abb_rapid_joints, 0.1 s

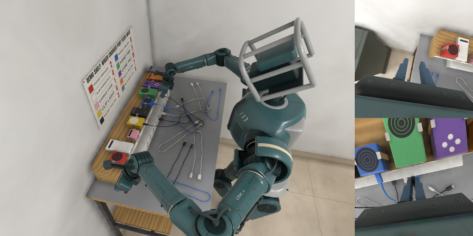R joints 81 57 -92 80 -101 66 -154, 568 -379 137, 27 -2 -96, -1 -100 1, 8. L joints 123 63 -124 108 -101 59 -132, 534 323 279, 52 0 -86, 0 -100 0, 30. Torso joints 426. Base. Camera 218 692 1060, 17 -69 -71, -97 -23 -1
T_ROB_R: MoveAbsJ [81.0,56.8,-91.9,80.3,-101.1,66.1,-153.6], vmax, fine, tool0;
T_ROB_R: g_MoveTo 8.5;
T_ROB_L: MoveAbsJ [122.5,63.4,-123.7,108.4,-100.7,59.2,-132.1], vmax, fine, tool0;
T_ROB_L: g_MoveTo 30.0;
Set_torso [426.3];
Set_base [0.0,0.0,0.0];

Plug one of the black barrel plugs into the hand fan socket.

T_ROB_R: MoveAbsJ [81.1,56.3,-91.7,79.2,-100.5,66.5,-154.1], vmax, fine, tool0;
T_ROB_R: g_MoveTo 0.0;
